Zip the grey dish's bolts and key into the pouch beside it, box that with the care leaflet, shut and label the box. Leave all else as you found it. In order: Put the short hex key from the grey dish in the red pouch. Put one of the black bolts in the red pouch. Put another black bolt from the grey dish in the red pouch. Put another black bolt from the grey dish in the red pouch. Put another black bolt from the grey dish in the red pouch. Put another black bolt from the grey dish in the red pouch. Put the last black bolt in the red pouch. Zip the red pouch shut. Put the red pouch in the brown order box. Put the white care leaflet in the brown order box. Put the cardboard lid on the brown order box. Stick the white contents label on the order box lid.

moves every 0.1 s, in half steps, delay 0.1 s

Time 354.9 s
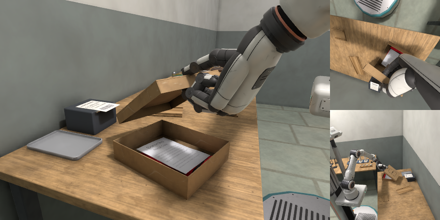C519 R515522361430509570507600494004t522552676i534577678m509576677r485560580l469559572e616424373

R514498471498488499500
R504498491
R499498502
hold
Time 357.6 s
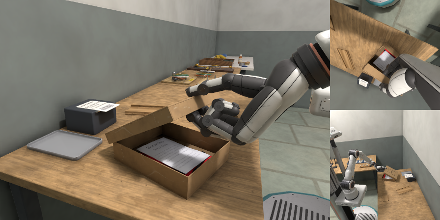C519 R516533355419500559499600499004t521551676i534576678m508576677r485560580l469559572e616427369

R514530489509500509500
R513530491509500509500
R513528491508500511500
R512526493506500510500
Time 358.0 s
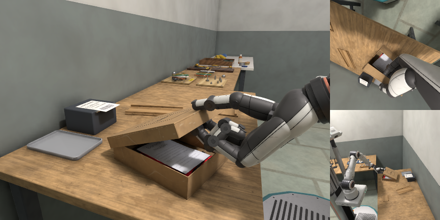C519 R519539353420490559491599506004t521551676i534576678m508576677r485560580l469559572e614434362

R508514497
hold
hold
hold
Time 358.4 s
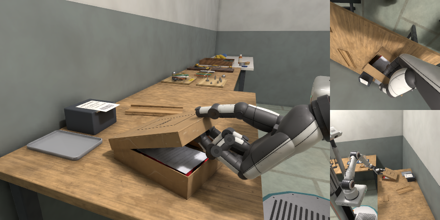C519 R520541352420487558489599507004t521551676i534576678m508576677r485560580l469559572e614436360

R499492502495504491500t503509498i499494498m500497499
R499488502488508483500t501502500i500499500m500499500
R498484499485510480500t500499500i500501500m500501500
R499488502484510479500t500499500i500501500m500503501
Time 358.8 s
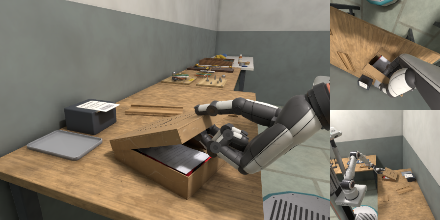C519 R520540352422499563499600501006t522550677i534578679m508575677r485560580l469559572e614433363

R497492501484506479500t500498499i499501499m500504500
R498496504484502479500i500502500m500504500
R498498504484502479500t500494500i500510500m500509500r500499502l500499502
R497498505481502480500t500489500i501516500m500514500r501496505l501496504
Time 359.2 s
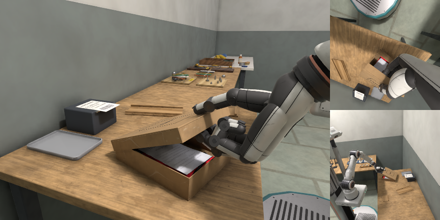C519 R520540352425519564515598488013t521547676i534582678m508581677r485560580l469559572e614428369

R497500505481500480500t500485501i500518500m500517501r500498508l501497507
R497498505482500478500t500483500i500517500m500518501r500499505l501499504
R497500505482500478500t500482500i499516500m500518501r500500503l501500503
R496500505483500481500i500512500m501513500r500500503l501500502
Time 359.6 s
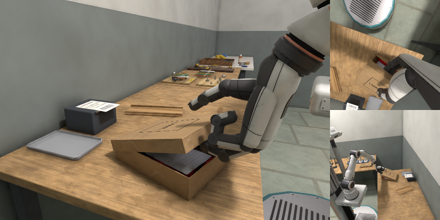C519 R520541352430539559530592475055t521528677i534605678m508604678r486558587l469556578e614424375

R497502507484502479500t500494500l500500502
R497502505482502478500i500502500r500500503l500500502
R497502505482500478500m500501500r500500503l500500502
R497502507483500481500r500500503l501500502
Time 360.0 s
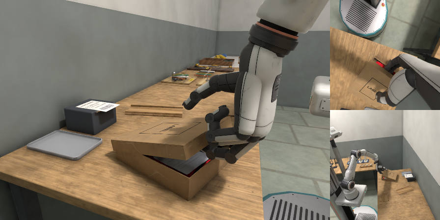C519 R519543353438557553544582463068t521522677i534611678m509611678r486557591l469556581e611423380

R497504505483502481500r500500503l501500503
R499504502484500479500
R502506501484500479500
R504506500482502478500
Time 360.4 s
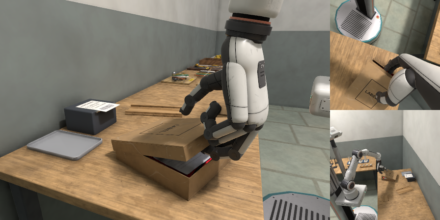C519 R519545352448573545556569453068t521522677i534611678m509611678r486557594l470556584e607424383

R508506497482500478500
R512508494483500481500
R519512489486500482500
R523514484488500488500
